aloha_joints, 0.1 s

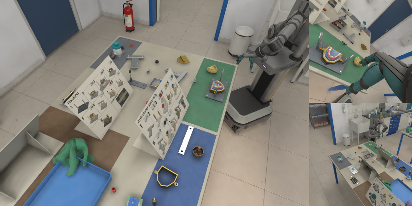R joints -60 38 -41 69 -13 80 92, 509 191 202, 0 0 -100, 46 -89 0, 73, tips 13 -4 105, 17 81 107, 4 83 105. Torso joints 516. Base. Camera 1421 882 1032, -25 -59 -77, -92 40 -1
[-1.056, 0.663, -0.708, 1.207, -0.235, 1.397, 1.599, 0.91, 0.013, -0.004, 0.105, 0.017, 0.081, 0.107, 0.004, 0.083, 0.105, 0.516, 0.000, 0.000, 0.000]

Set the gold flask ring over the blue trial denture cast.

[-1.056, 0.665, -0.708, 1.206, -0.236, 1.398, 1.600, 0.90, 0.013, -0.004, 0.105, 0.017, 0.085, 0.105, 0.004, 0.083, 0.105, 0.516, -0.007, 0.043, -0.110]
